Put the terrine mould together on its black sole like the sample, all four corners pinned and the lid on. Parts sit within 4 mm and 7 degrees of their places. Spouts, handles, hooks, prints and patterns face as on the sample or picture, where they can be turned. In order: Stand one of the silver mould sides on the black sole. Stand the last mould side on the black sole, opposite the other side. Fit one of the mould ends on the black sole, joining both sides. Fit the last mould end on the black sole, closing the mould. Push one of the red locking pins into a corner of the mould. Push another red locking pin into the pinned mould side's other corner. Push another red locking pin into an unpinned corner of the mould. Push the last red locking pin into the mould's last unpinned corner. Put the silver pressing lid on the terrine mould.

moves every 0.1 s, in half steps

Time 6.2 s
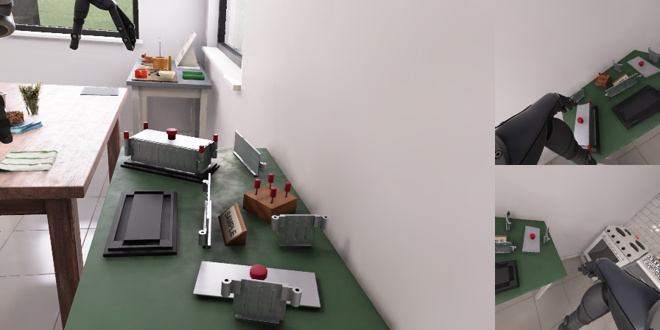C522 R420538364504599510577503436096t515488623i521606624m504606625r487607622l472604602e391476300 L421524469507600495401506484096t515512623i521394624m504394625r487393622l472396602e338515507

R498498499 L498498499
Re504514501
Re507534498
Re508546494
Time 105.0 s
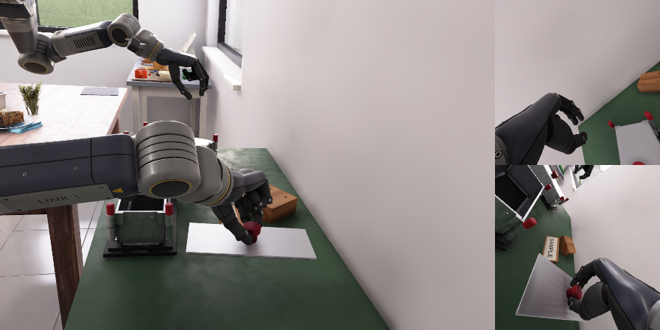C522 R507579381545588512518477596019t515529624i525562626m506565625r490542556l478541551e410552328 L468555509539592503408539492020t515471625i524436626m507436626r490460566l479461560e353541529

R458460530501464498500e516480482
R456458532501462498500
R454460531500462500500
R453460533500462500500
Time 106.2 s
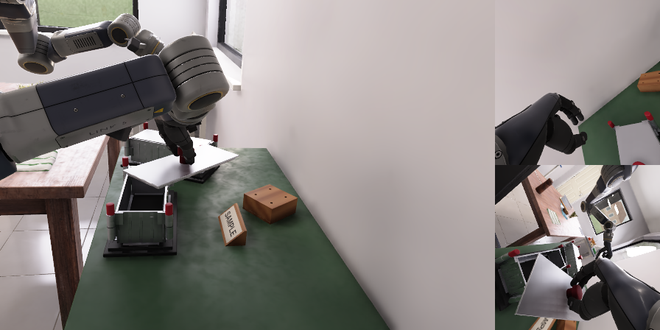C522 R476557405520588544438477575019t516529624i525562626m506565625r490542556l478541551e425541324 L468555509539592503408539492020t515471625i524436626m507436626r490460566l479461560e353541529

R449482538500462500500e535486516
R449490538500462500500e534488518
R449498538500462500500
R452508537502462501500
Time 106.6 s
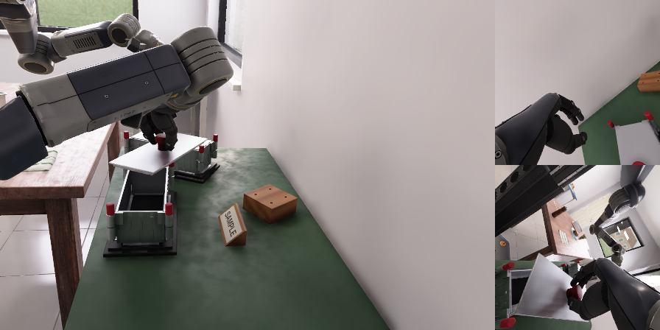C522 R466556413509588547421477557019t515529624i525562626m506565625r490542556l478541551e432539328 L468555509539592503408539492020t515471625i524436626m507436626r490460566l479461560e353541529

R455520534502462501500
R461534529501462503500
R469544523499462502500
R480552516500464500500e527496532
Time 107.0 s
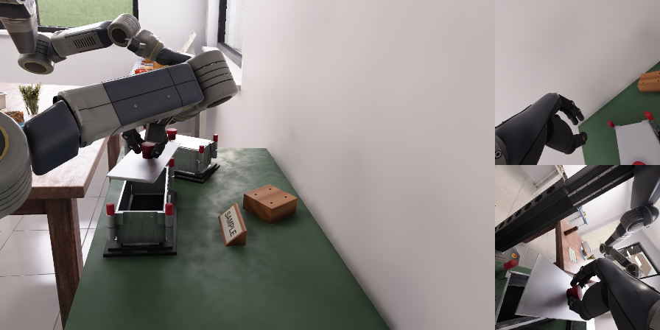C522 R457565420492587548407476529019t515529624i525562626m506565625r490542556l478541551e437539335 L468555509539592503408539492020t515471625i524436626m507436626r490460566l479461560e353541529

R488554511501468498500e525496532
R492546504500474500500e518498527
R496538501500482500500e513500523
R498524499500490500500e506500513
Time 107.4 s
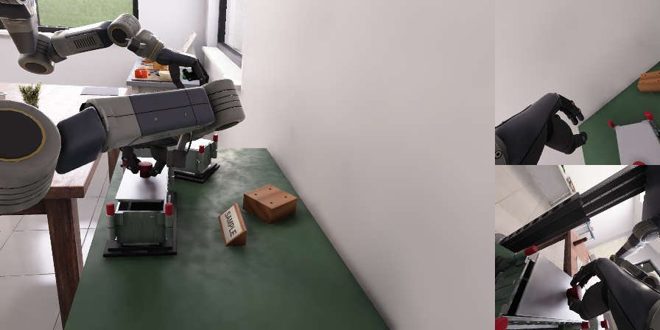C522 R456575421484587546404476512019t515529624i525562626m506565625r490542556l478541551e441539341 L468555509539592503408539492020t515471625i524436626m507436626r490460566l479461560e353541529

R496512499e504500508
Re501498503
R499500497501500498500i498492497r499501499l500501499
hold
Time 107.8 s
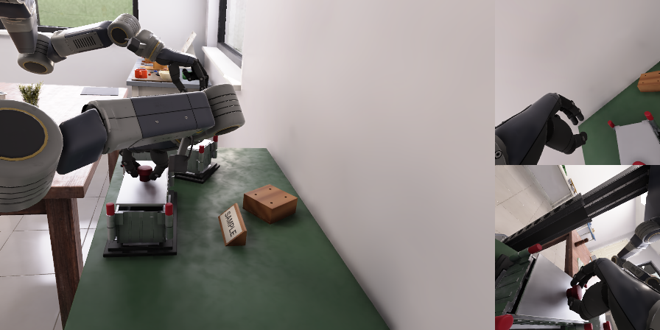C522 R456577421483587546404476511019t515529624i524562625m506565625r490543556l478542551e441539342 L468555509539592503408539492020t515471625i524436626m507436626r490460566l479461560e353541529

hold
hold
R498498499
R496500499
R497502497501500498500
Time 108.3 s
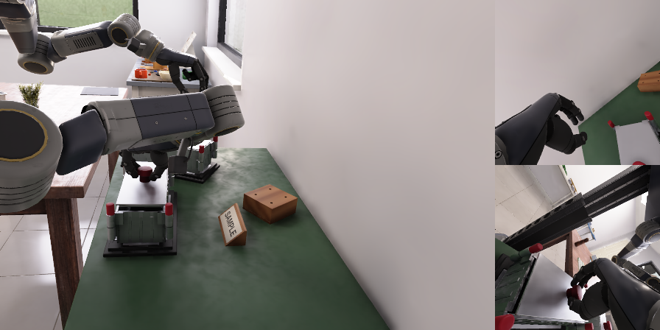C522 R456577421484587546404476511019t515529624i524562625m506565625r490543555l478542550e441539342 L468555509539592503408539492020t515471625i524436626m507436626r490460566l479461560e353541529

R499504497
R498506499
R498506499
R499504497
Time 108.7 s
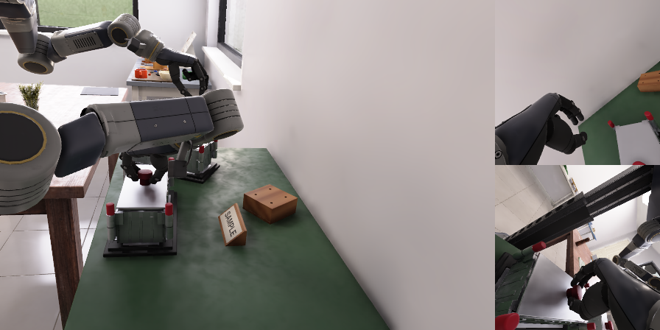C522 R456579421484587546403477511019t515529624i524562625m506565625r490543555l478542550e440540342 L468555509539592503408539492020t515471625i524436626m507436626r490460566l479461560e353541529

R499504497
hold
hold
hold
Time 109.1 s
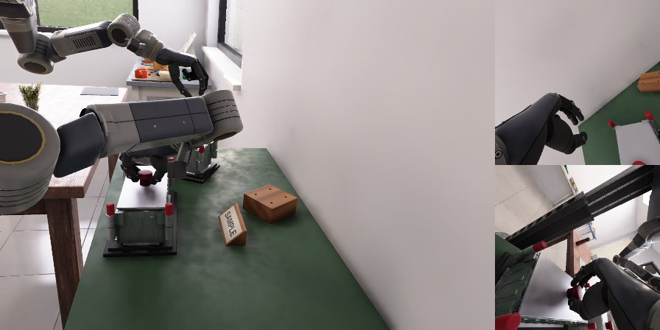C522 R456579421484587546403477511019t515529624i524562625m506565625r490543555l478542550e440540342 L468555509539592503408539492020t515471625i524436626m507436626r490460566l479461560e353541529

R498496499
R498492499
R496486499
R496482499
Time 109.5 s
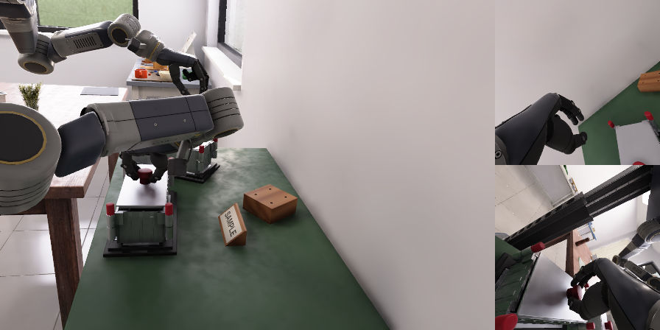C522 R456578421484587546403477511019t515529624i524562625m506565625r490543555l478542550e440540342 L468555509539592503408539492020t515471625i524436626m507436626r490460566l479461560e353541529

R499486497
R499492497
hold
hold
R496498499503500499500
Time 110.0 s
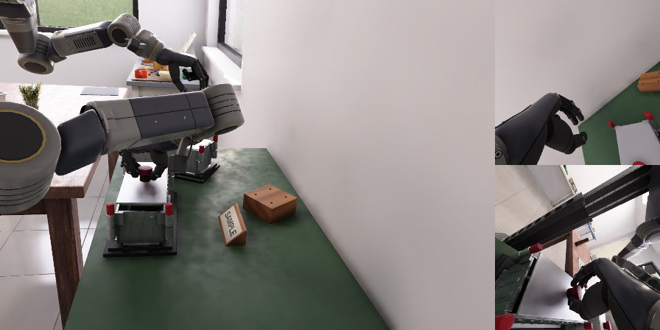C522 R456577421484587546403477511019t515529624i524562625m506565625r490543555l478542550e441540342 L468555509539592503408539492020t515471625i524436626m507436626r490460566l479461560e353541529

hold
R496502501505500497500
R497504501505500497500
R498506499
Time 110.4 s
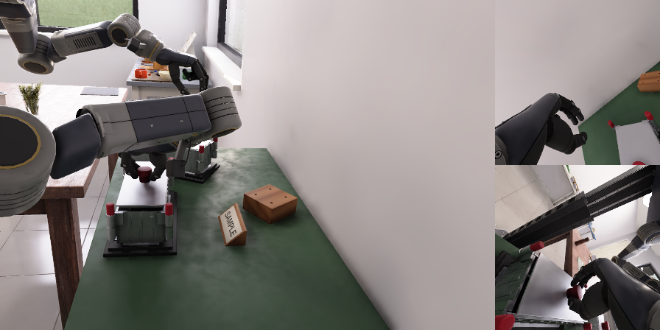C522 R456578421486586549403478510019t515529624i524562625m506565625r490543555l478542550e439541341 L468555509539592503408539492020t515471625i524436626m507436626r490460566l479461560e353541529

R498506499
R496506499
R496504499
R499502497
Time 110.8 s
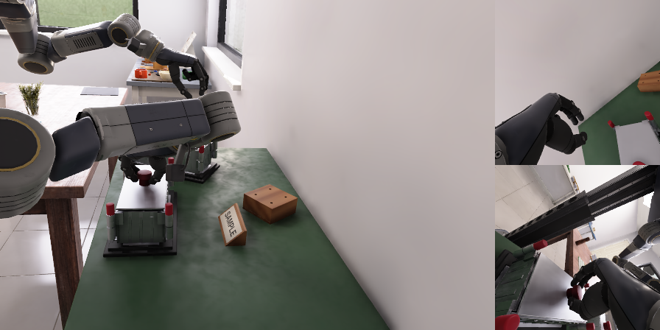C522 R455579422486586549403478510019t515529624i524562625m506565625r490543555l478542550e439542342 L468555509539592503408539492020t515471625i524436626m507436626r490460566l479461560e353541529

hold
hold
hold
R498498499t500507498i499496499m500496499
R498500499t501500500i500499500m500499500
